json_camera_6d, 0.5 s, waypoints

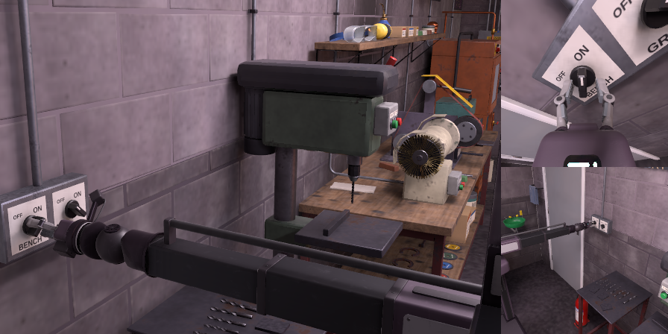R -433 126 1209, -90 -11 43, 31 52 79, 34. Camera 1641, 1 -97 -25
{"arm": {"position": [-0.433, 0.126, 1.209], "rotation": [0.313, -0.844, 0.434, 0.313, 0.524, 0.792], "gripper": 0.034}}

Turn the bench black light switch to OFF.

{"arm": {"position": [-0.434, 0.126, 1.209], "rotation": [0.314, -0.844, 0.434, 0.313, 0.524, 0.792], "gripper": 0.000}}
